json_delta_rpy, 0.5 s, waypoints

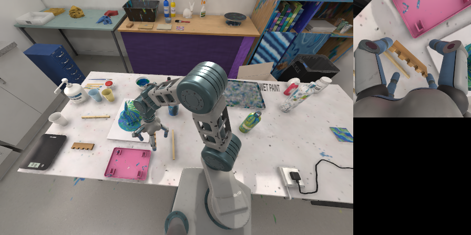R 266 398 121, -13 -4 -99, 89 44 -13, 126, tips 0 -73 157, 67 0 158, 0 73 157, -66 0 158. Base. Head 17 56. Camera 8 184 776, 53 16 -83, 29 -96 0

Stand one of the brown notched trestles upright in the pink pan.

{"arm": {"position": {"x": -122.6, "y": 39.8, "z": -17.0}, "rotation": {"roll": -9.8, "pitch": -12.7, "yaw": -11.8}, "grip": 0.69, "thumb": {"thumb_x": 0.0, "thumb_y": 3.2, "thumb_z": 0.9}, "index": {"index_x": 0.5, "index_y": 0.0, "index_z": 0.5}, "middle": {"middle_x": 0.0, "middle_y": -5.8, "middle_z": 0.7}, "ring": {"ring_x": -0.4, "ring_y": 0.0, "ring_z": 0.5}}}
